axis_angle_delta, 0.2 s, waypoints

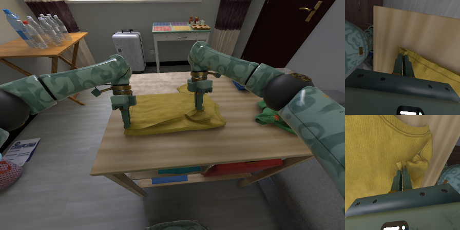R 591 -163 39, -40 -3 -92, -85 -36 38, 4. L 524 146 35, -54 1 -84, 84 1 -54, 4. Base. Head -6 49. Camera 229 -8 410, 65 -6 -75, -10 -100 0

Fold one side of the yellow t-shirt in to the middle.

right position: 0.2 0.0 -0.4; rotation: -0.02 0.83 0.56 0.7
left position: 0.1 0.0 0.0; rotation: -0.56 -0.82 0.13 0.1
base: 0.0 0.0 0.0
